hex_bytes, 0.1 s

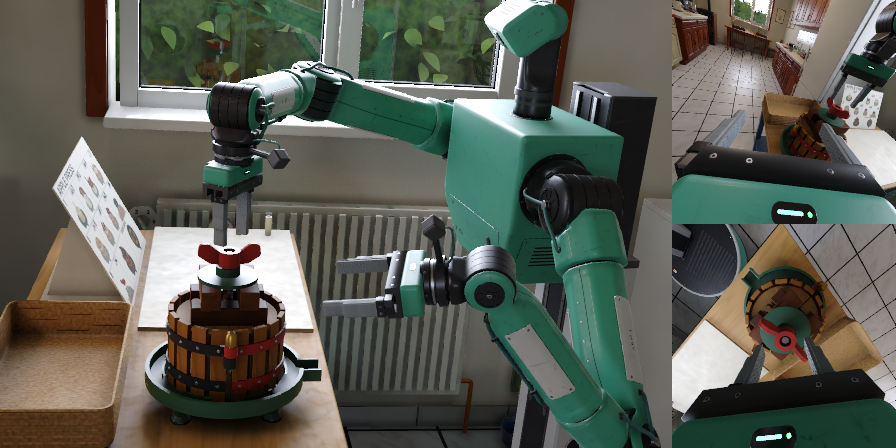R -134 500 1398, 0 100 0, -42 0 -91, 58. L 40 489 1174, -96 20 17, 15 -13 98, 110. Base. Camera 801, 2 32 95, 100 -7 0

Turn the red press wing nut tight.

800800800800800800785800800800800800800000800800800
